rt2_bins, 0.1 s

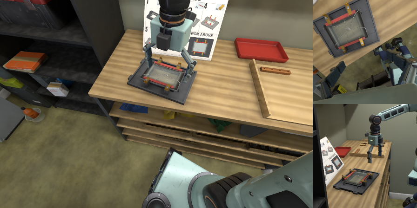R 299 312 1051, 0 0 -100, 0 -100 0, 138. Base. Head 30 58. Camera -21 170 1392, 46 27 -85, 51 -86 0

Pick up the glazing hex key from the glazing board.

0 128 128 128 128 128 128 0 131 115 130 128 128
